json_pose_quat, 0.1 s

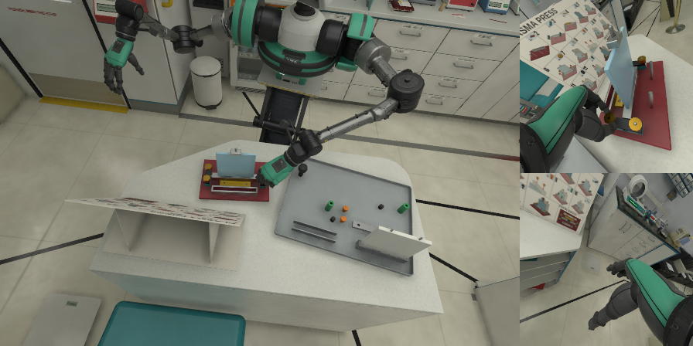R 399 -521 221, -1 0 -100, 98 -20 -1, 96, tips 15 -12 123, 21 106 124, 4 106 125, -13 107 122, -28 104 102. L 545 22 71, -10 -18 -98, -77 63 -4, 10, tips 16 -29 125, 16 -63 126, 6 -45 63, -10 -43 56, -22 -42 51. Base. Camera 1054 84 868, -55 -9 -83, -27 96 8
{"right": {"position": [0.399, -0.521, 0.221], "rotation": [0.002, -0.774, -0.633, 0.005], "gripper": 0.096, "thumb": [0.015, -0.012, 0.123], "index": [0.021, 0.106, 0.124], "middle": [0.004, 0.106, 0.125], "ring": [-0.013, 0.107, 0.122], "little": [-0.028, 0.104, 0.102]}, "left": {"position": [0.545, 0.022, 0.071], "rotation": [0.087, 0.423, -0.900, 0.062], "gripper": 0.010, "thumb": [0.016, -0.029, 0.125], "index": [0.016, -0.063, 0.126], "middle": [0.006, -0.045, 0.063], "ring": [-0.010, -0.043, 0.056], "little": [-0.022, -0.042, 0.051]}, "base": [0.000, 0.000, 0.000]}

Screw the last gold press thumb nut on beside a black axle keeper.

{"right": {"position": [0.399, -0.521, 0.222]}, "left": {"position": [0.543, 0.023, 0.069], "gripper": 0.000, "thumb": [0.018, -0.041, 0.121], "index": [0.017, -0.052, 0.122], "middle": [0.006, -0.044, 0.062], "little": [-0.021, -0.042, 0.051]}}
